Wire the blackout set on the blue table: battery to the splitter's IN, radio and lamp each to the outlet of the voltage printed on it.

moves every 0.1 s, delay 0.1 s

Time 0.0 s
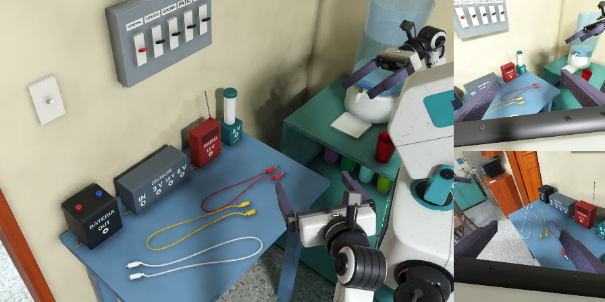C542 R591680513419539457472539588128e678721538 L545667411488530595598489516128e542707305

hold
B501500494
B503500480
B504500468
B505500467
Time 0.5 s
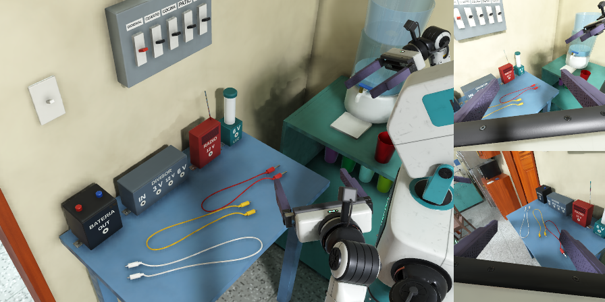C542 R595680516416539461477539589128e684721536 L544667417493530595599489510128e535707310

R501500500 B503500479
R500500500
B500500500
B500500498
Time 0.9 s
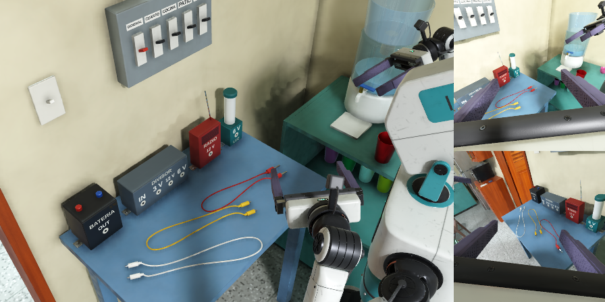C542 R599680517415539465481539590128e688722534 L544666420497530595599489507128e530707315

R499500500 B501500496
B501500494
B501500492
B501500491
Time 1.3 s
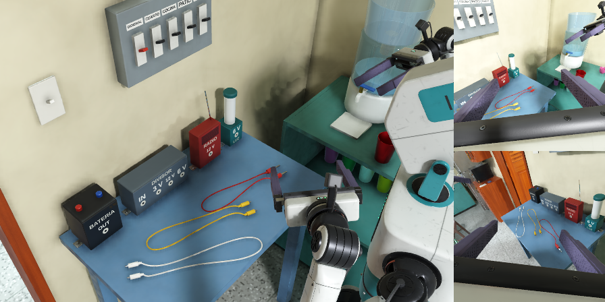C542 R600680518414539466482539590128e689721533 L543667422499530595599489505128e528707317

B502500490
B502500489
B502500488
B502500487
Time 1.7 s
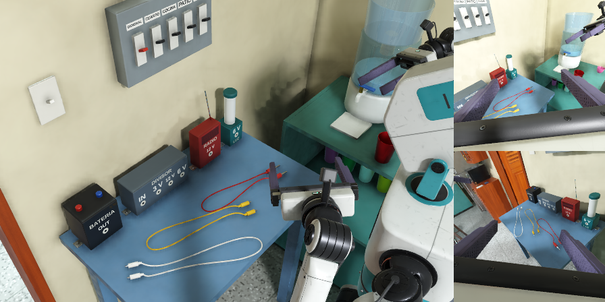C542 R603680519413539469485539591128e693721531 L543667425502530595599489501128e525707320

B502500486
B502500485
B502500484
B502500483
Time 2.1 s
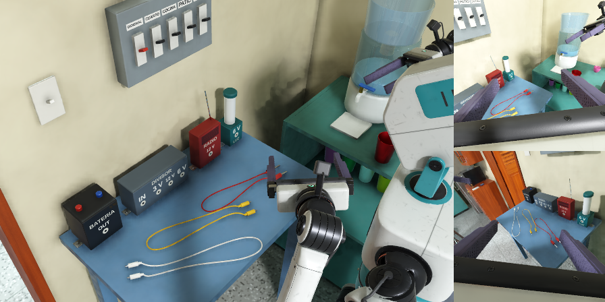C542 R608680521412539473490539591128e697721529 L543667430506530595599489497128e520707326

B502500483
B502500483
B503500483
B503500483
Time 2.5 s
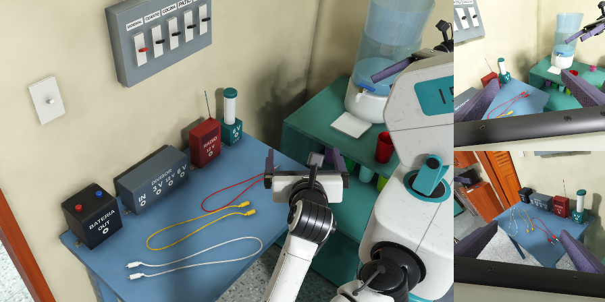C542 R613680522411539478494539592128e703721525 L543666435511530595599489491128e514707332

B502500483
B502500483
B502500484
B502500484
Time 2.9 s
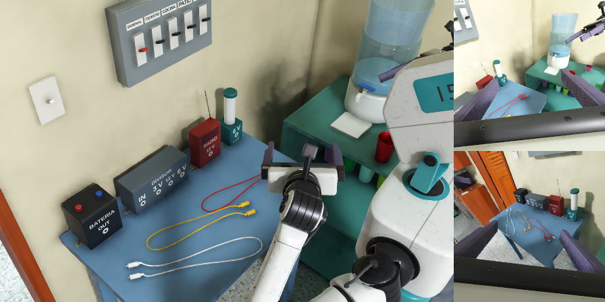C542 R618680524410539483499539592128e708721522 L544667440516530594598489486128e509707339

B502500485
B503500486
B502500486
B502500487
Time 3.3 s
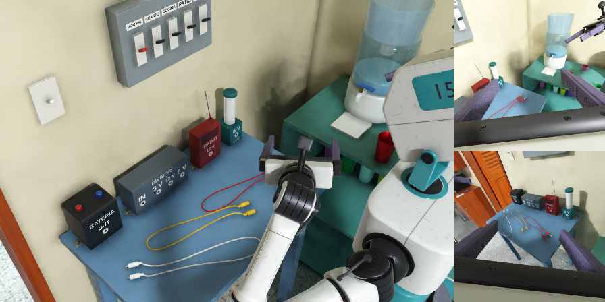C542 R622680525409539487504539592128e712721519 L544667444521530593598489482128e505707345

B502500488
B502500489
B501500491
B501500492
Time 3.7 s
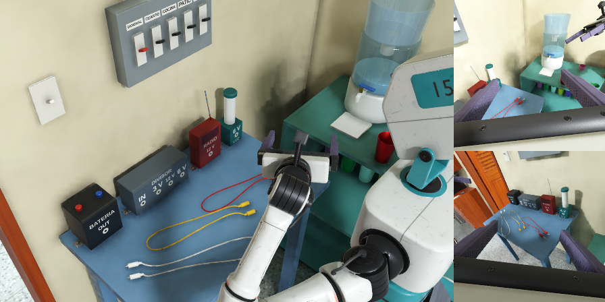C542 R625680525408539490507539592128e715721516 L545667448524530592597489479128e503707350

B501500493
B501500495
B500499496
hold
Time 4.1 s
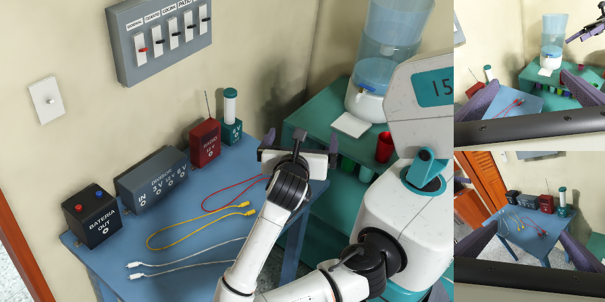C542 R627680525408539492508539592128e716721515 L545667449525530592597489477128e501707352

hold
hold
hold
hold
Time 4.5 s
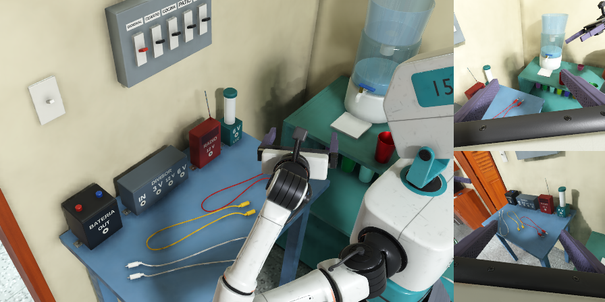C542 R627680525408539492508539592128e717721515 L545667449526530592597489477128e501707352

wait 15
B501500500
B510500500
B525500500
B538500501
B544500501
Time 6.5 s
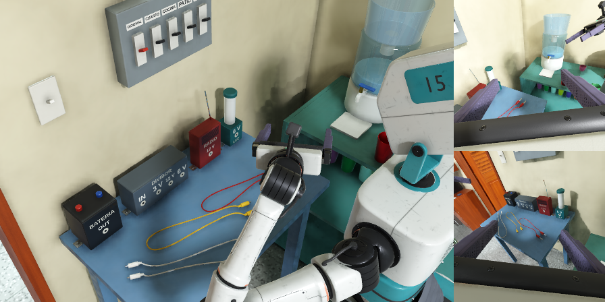C542 R620680532408539492508539592128e710721522 L539666456525530592597489477128e495707359

B541500501
B530500500
B514500500
hold
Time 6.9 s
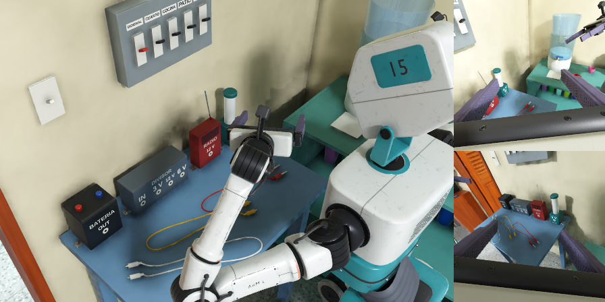C542 R610680543408539491508539592128e700721532 L528667466526530592597489477128e485707369

hold
hold
hold
hold
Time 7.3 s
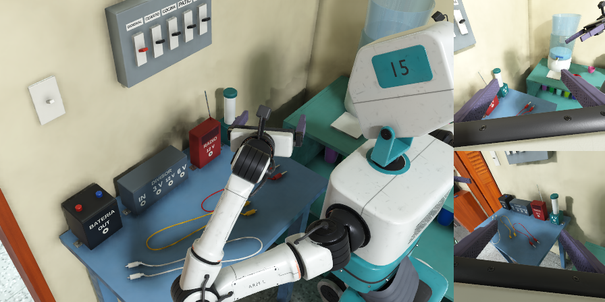C542 R611680542408539491508539592128e701721531 L529667465525530592597489477128e486707368

hold
L492504510499502500500
L484508521498504501500
L480515531496505501500
L479521536495506502500
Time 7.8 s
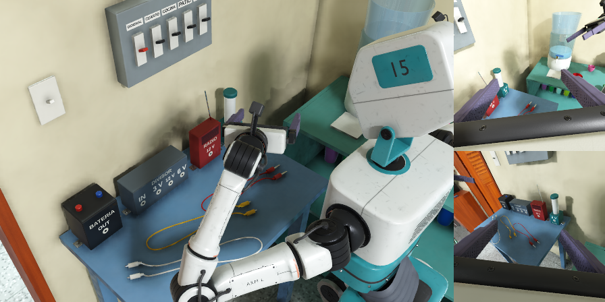C542 R611680542408539491508539592128e700721531 L525669472529532590596489473128e483710376

L482528539494507503500
L485533540493507504485
L490537539493507505500
L494539538493507505471
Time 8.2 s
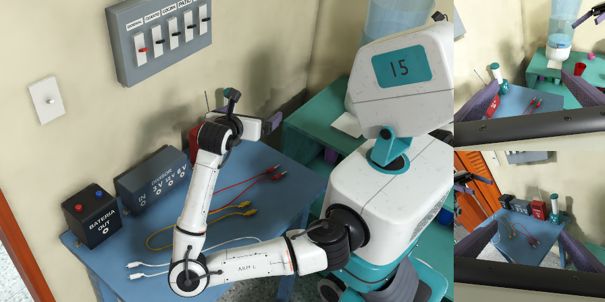C542 R611680542408539492508539592128e700721531 L517682489537543582592490463127e481714391

L497542535492507506500
L501544533492507506485
L504545530492508507500
L506546528492508508486
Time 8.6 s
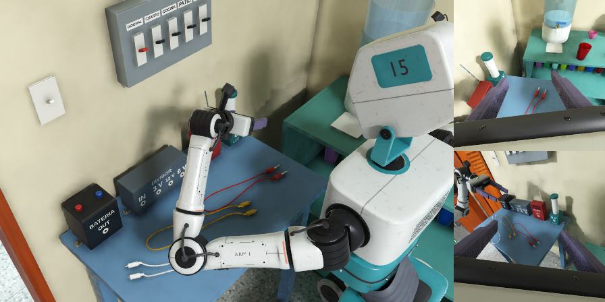C542 R611680542408539491508539592128e700721531 L517701505543555572588493453084e481717405

L509547525492509508500
L511547523492509508485
L512548520492510509500
L513548517492510509486
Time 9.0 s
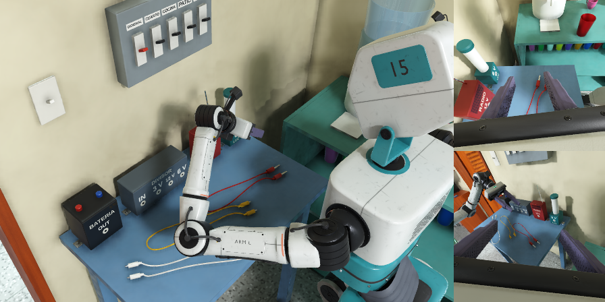C542 R611680542408539491508539592128e700721531 L521723516544569557581497441055e484720418

L514548514492510509500
L515549512492511509491
L515548510493511510500
L515547507493511510500
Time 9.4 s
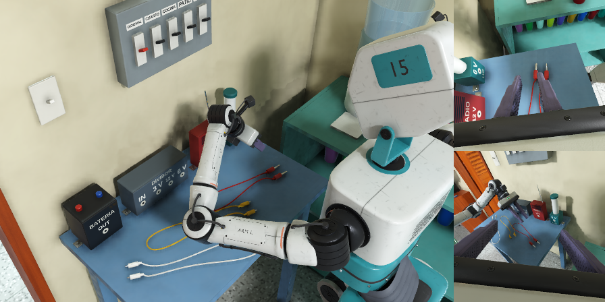C542 R611680542408539491508539592128e700721531 L528745522543581540569499428032e489723429

L513542505494510508500
L511535504495508507500
L509527504497505505500
L508520504499502502500
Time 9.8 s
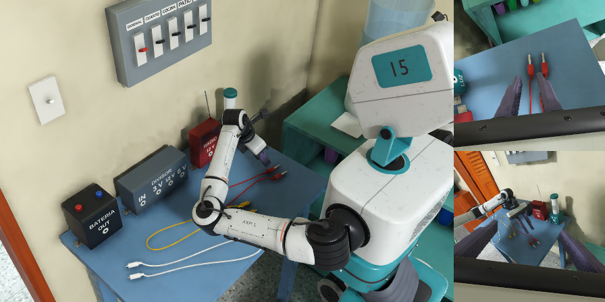C542 R611680542408539491508539592128e700721531 L533762524537589527558500419032e493725436

L504512502
L501503501500500500500
L500499500
hold
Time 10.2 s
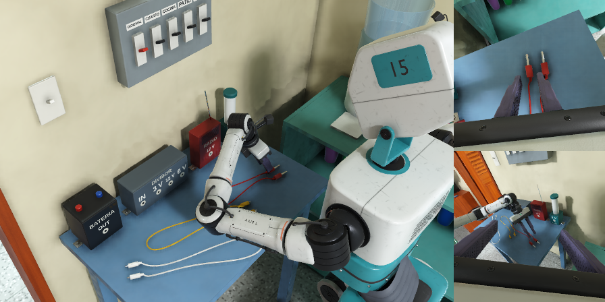C542 R611680542408539491508539592128e700721531 L535766525536589526558500418032e494726437

L501501500
L504506503500499500500
L507511505
L508515505500499500500
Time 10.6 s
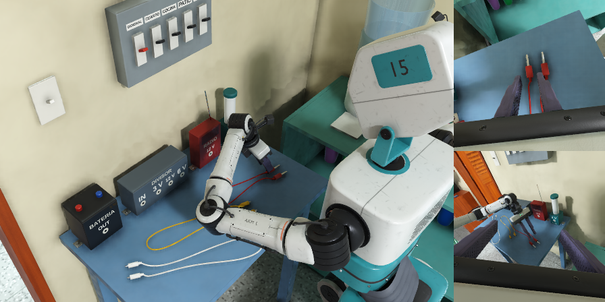C542 R611680542408539491508539592128e700721531 L536768526536589526558500419032e495727438

L507516504
L506514504500499500500
L504510504
L503506502
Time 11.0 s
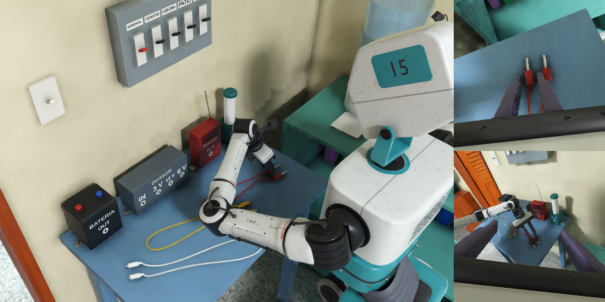C542 R611680542408539491508539592128e700721531 L539775528536590526559500419032e497730439

L501502500
hold
L499500500500500500468
L500500500
hold
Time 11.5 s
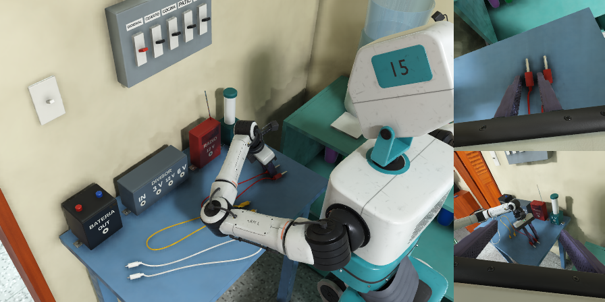C542 R611680542408539491508539592128e700721531 L539776528536590526559500419032e497730439

hold
hold
hold
hold
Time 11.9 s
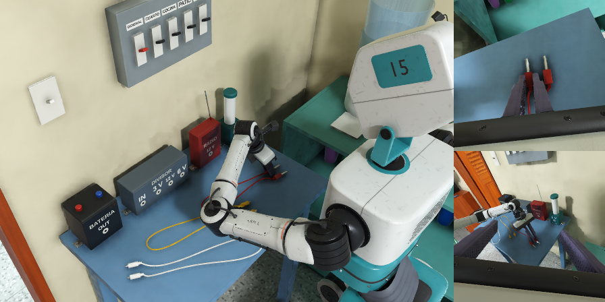C542 R611680542408539491508539592128e700721531 L539775528536590526559500419014e497730439

hold
L495487496
L488475491500499500500
L476474484500494500500e487494483
L466478477500487500500e482495471
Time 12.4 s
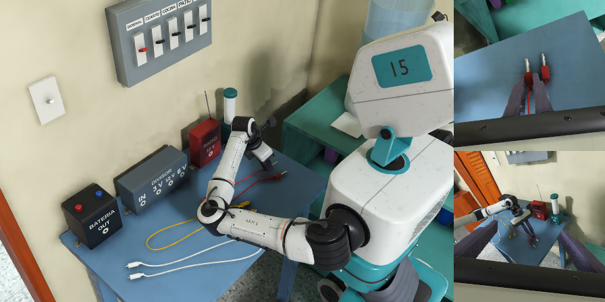C542 R611680542408539491508539592128e700721531 L534767524534590528563501422014e493728435

L462484473500481500500e481496464
L461489474500478500500
L461494475499476500500
L462494476499475500500
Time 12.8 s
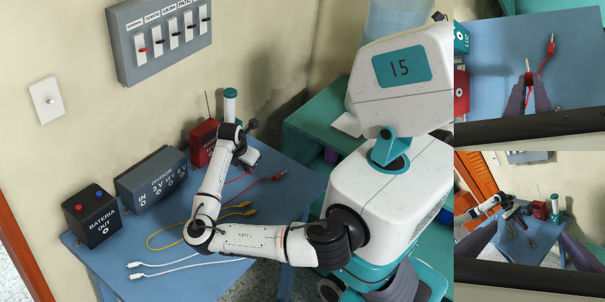C542 R611680542408539491508539592128e700721531 L516762512523589538585501447014e486726417

L463496476500474500500
L463497476500474500500
L463498476499474500500
L464499476499473500500
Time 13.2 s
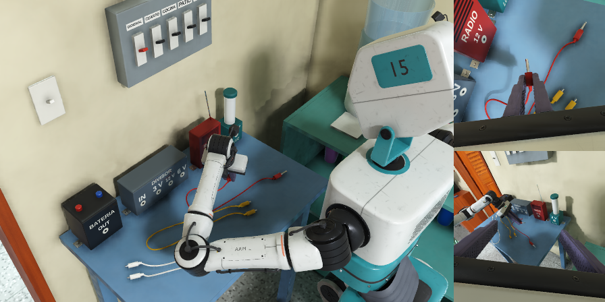C542 R611680542408539491508539592128e700721531 L500760502506589544599500485014e483725402

L464500475500473500500
L464501475500473500500
L463502475500473500500
L463503474500474500500
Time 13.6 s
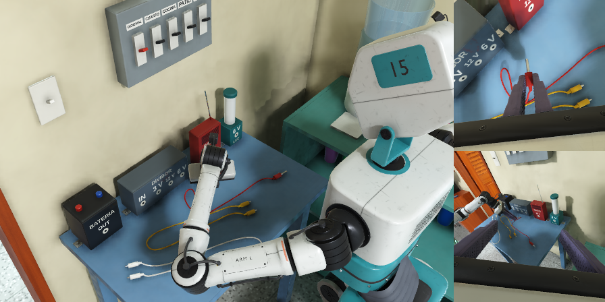C542 R611680542408539491508539592128e700721531 L483760490488589543596500527014e483724390

L463503473500474500500
L461504472499474500500
L459505472499476500500
L459506473500478501500
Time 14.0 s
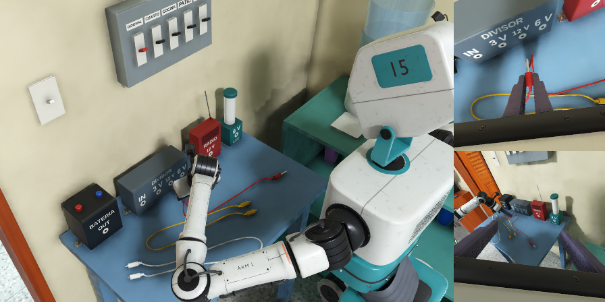C542 R611680542408539491508539592128e700721531 L466762478473590535579500561014e484722382

L461508478500483501500
L463508484500488500500
L469508494500494500500
L478508501
